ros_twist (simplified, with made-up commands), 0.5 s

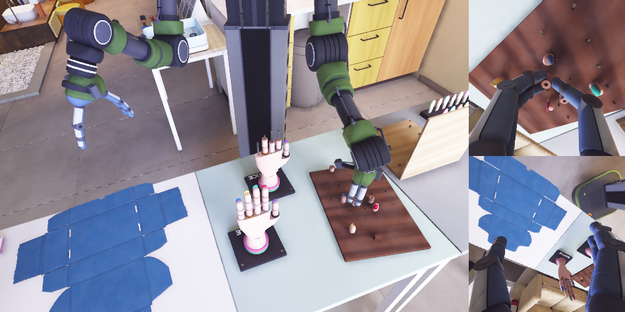R 565 -269 353, -1 0 -100, -94 35 0, 126, tips 0 -75 146, 12 74 147, -12 74 147. L 449 402 44, 11 -4 -99, -94 32 -12, 7, tips 0 15 145, 12 -9 147, -12 -10 146. Base. Camera 1031 237 792, -67 -24 -71, -24 97 -10

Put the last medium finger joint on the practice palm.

right_twist: {linear: {x: 0.000, y: 0.000, z: 0.000}, angular: {x: 0.00, y: 0.00, z: 0.00}}
right_gripper: {position: 0.126}
right_thumb: {thumb_x: 0.000, thumb_y: 0.000, thumb_z: 0.000}
right_index: {index_x: 0.000, index_y: 0.000, index_z: 0.000}
right_middle: {middle_x: 0.000, middle_y: 0.000, middle_z: 0.000}
left_twist: {linear: {x: -0.005, y: -0.084, z: 0.121}, angular: {x: 0.00, y: 0.00, z: -0.76}}
left_gripper: {position: 0.000}
left_thumb: {thumb_x: 0.000, thumb_y: -0.009, thumb_z: -0.003}
left_index: {index_x: 0.000, index_y: 0.007, index_z: -0.002}
left_middle: {middle_x: 0.000, middle_y: 0.007, middle_z: -0.001}
cmd_vel: {linear: {x: 0.000, y: 0.000}, angular: {z: 0.000}}
